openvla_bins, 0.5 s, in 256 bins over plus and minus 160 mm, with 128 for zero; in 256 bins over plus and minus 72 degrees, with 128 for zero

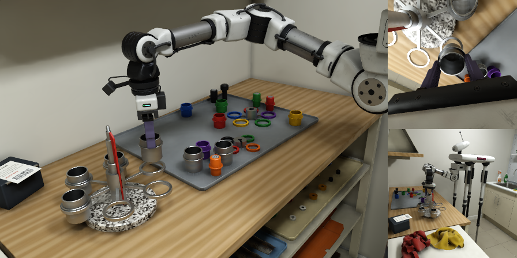R -107 23 905, 5 91 41, -16 -40 90, 50. Base. Camera 541, -5 -91 -41

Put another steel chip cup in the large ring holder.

126 135 130 128 128 128 91 128 128 128
